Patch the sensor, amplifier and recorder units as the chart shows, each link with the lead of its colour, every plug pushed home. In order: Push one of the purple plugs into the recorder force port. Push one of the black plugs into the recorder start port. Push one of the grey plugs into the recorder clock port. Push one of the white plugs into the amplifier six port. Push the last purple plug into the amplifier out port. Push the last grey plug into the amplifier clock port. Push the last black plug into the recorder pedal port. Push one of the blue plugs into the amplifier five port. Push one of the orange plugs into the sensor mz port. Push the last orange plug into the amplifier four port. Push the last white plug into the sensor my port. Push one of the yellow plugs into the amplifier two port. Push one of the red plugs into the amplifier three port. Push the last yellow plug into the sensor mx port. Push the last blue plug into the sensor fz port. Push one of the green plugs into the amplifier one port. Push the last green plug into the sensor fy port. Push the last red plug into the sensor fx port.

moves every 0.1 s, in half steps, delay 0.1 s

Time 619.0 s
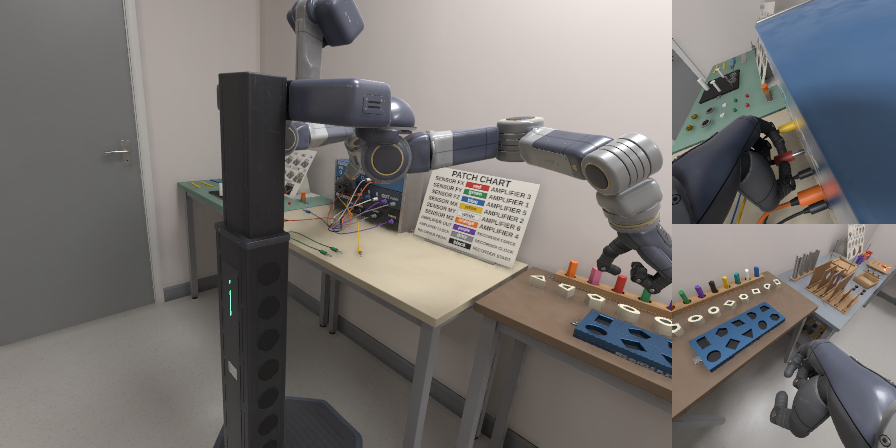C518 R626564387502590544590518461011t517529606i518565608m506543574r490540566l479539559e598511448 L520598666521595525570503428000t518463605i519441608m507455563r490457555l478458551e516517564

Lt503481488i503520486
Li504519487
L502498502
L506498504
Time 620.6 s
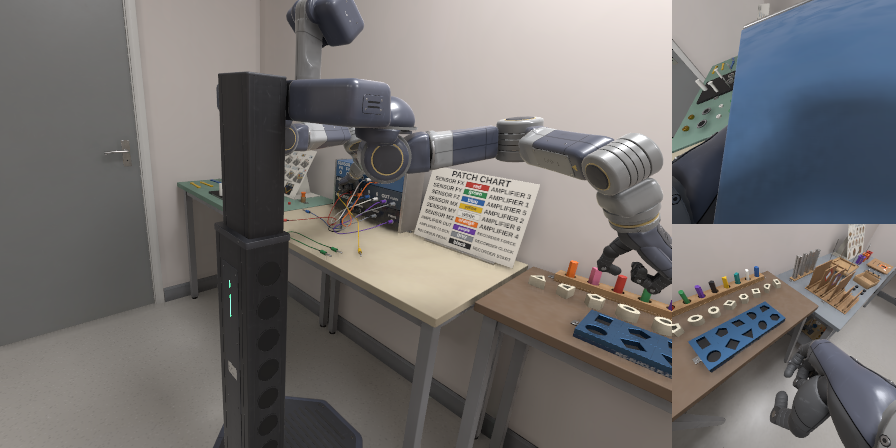C518 R626564387502590544590518461011t517529606i518565608m506543574r490540566l479539559e598511448 L524598669521595525570504429000t515463604i519441607m507455563r490457555l478458551e514521567

Lt504484491i503517489
L506496502t501493497i501508496
L502496498t500501500i500500501
L500498496t500502500i500499500
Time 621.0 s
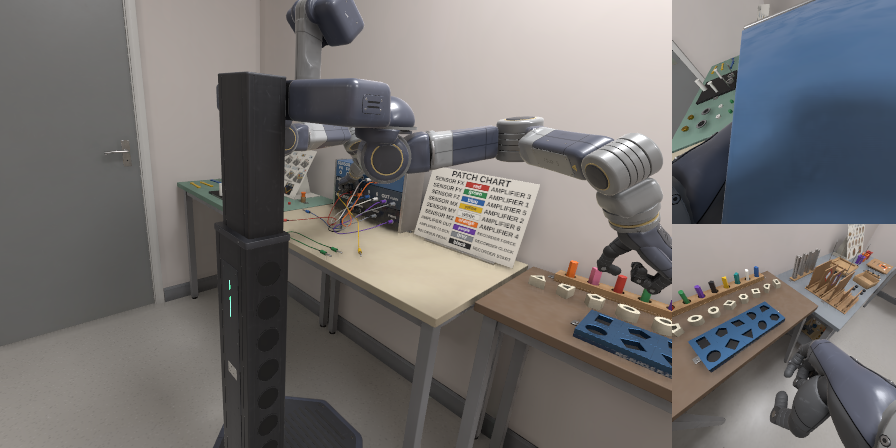C518 R626564387502590544590518460011t517529606i518565608m506543574r490540566l479539559e598511448 L524598669521594525570504429001t515463604i518440608m507455563r490457555l478458551e514521566

L498496496t500503501i500498499
L490476490t500504501i500497499
L480452478t501507501i499496499m500501504r500501504l501501503
L468436460500490500500t502506501m500502507
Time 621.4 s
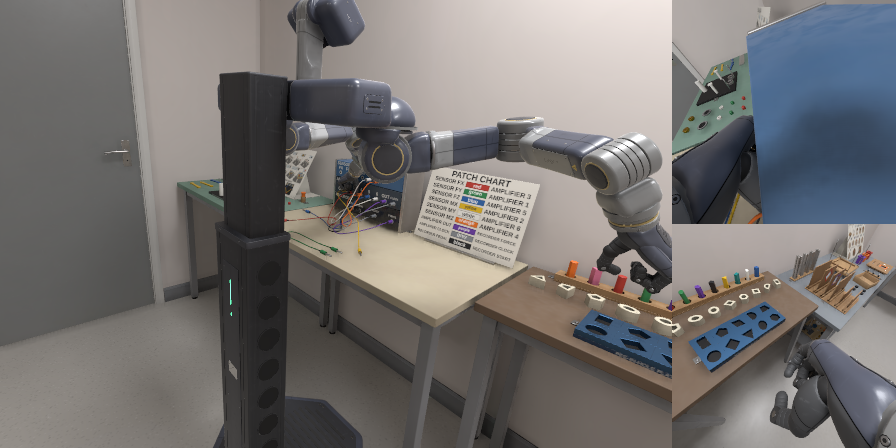C518 R626564387502590544590518460011t517529606i518565608m506543574r490540566l479539559e598511447 L522593667522594525570503428007t515468605i518436608m507456564r490457556l478459551e516514563

L462436442500476500500m500502507r500502507l501502506
L466448434500460500500m499500506r500501504l500501503
L476464432500448500500t501500501m499499505r500499503l500500503
L484476436500444500500r500500502l500500502
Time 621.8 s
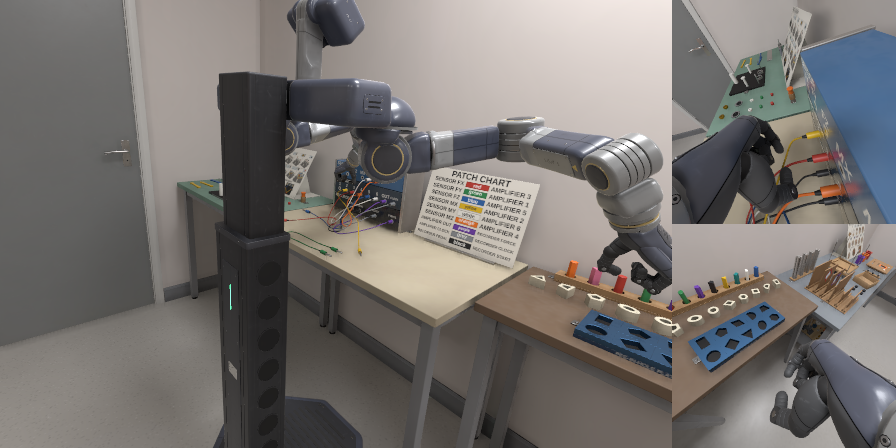C518 R626564387502590544590518460011t517529606i518565608m506543574r490540566l479539559e598511447 L516582655516594530584503446011t517471606i517434607m506457571r490459562l478460556e520506554

L488482438500444500500r500500502
L490484438500442500500
L490486438500442500500r500500502l501500501
L490488440500444500500r500501501
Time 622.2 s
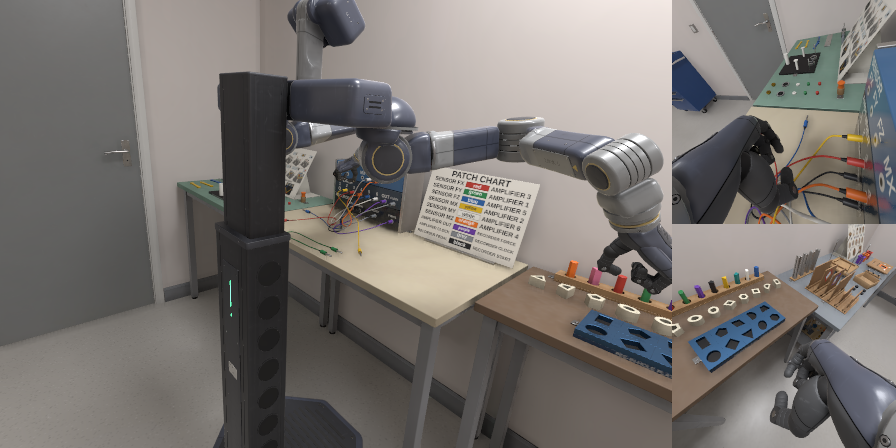C518 R626564387502590544590518460011t517529606i518565608m506543574r490540566l479539559e598511448 L513577639501594535600503491011t517471606i517434607m506457574r490459565l478460558e524508545

L492490442502444500500r500501501
L494494442500442500500l500501501
L494496444500442500500
L494500446500442500500e492506524
